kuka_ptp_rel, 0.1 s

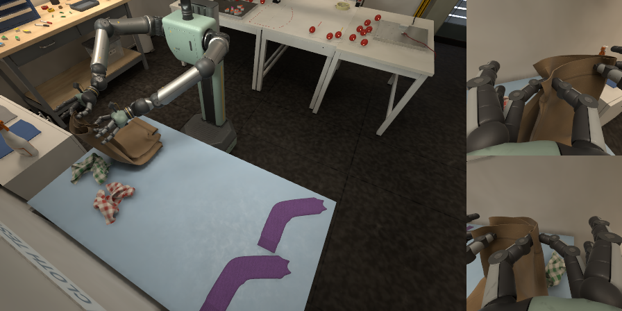R joints 108 22 -131 72 8 -27 -148, 895 -81 1092, 94 32 -9, 32 -95 0, 2, tips 0 -22 144, 23 78 145, 0 -3 143, -23 78 145. L joints 101 24 -124 68 11 -18 -158, 897 66 1078, 91 -42 -9, -42 -91 -1, 1, tips 0 20 144, 23 -78 145, 0 2 145, -23 -77 146. Torso joints 648. Base. Camera 1204 968 1824, -52 -30 -80, -49 87 0

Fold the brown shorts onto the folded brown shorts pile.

R: PTP_REL {A1 -0.01, A2 -0.10, A3 0.37, A4 0.96, A5 -1.41, A6 -1.86, A7 0.48}
R: GRIP(0.0)
L: PTP_REL {A1 -0.02, A2 -0.15, A3 0.42, A4 1.41, A5 -1.40, A6 -3.21, A7 0.45}
L: GRIP(0.0)
